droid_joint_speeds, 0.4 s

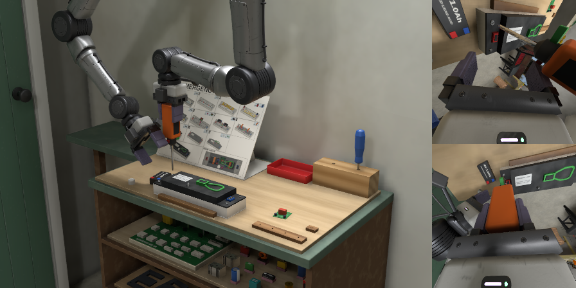R joints 8 3 -93 102 8 -98 84, 75 104 247, 0 0 -100, 17 -99 0, 42. L joints -18 44 -70 95 14 -4 71, 25 134 135, 12 -69 -71, 12 -70 70, 94. Torso joints 738. Base. Camera -922 -1266 737, 62 72 -33, 76 -65 -1

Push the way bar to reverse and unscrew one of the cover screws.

[0.00, 0.00, 0.00, 0.00, 0.00, 0.00, 0.00, 0.66, -0.10, 0.18, 0.01, 0.03, -0.11, 0.05, -0.13, 0.00, 0.000, 0.000, 0.000, 0.000]
